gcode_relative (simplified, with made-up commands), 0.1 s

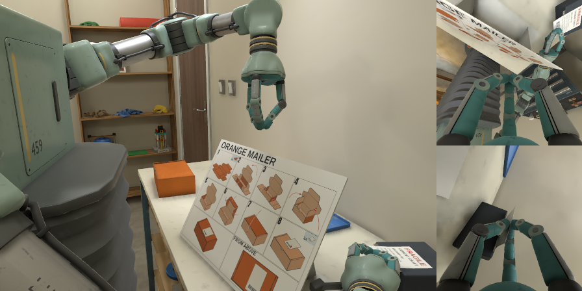R 668 34 84, 62 78 -10, 19 -3 98, 0, tips 0 -7 147, 5 4 146, -6 4 146. L 480 172 345, -8 -24 -97, 99 -16 -4, 0, tips 0 7 146, 6 -4 147, -7 -4 147. Base. Camera 270 -461 451, 17 96 -23, 98 -18 -2

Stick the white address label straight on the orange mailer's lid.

T1 G91 G1 X-0.8 Y-6.6 Z0.8 A0.0 B0.0 C1.0 S3.9
T2 G91 G1 X-0.5 Y-0.5 Z0.3
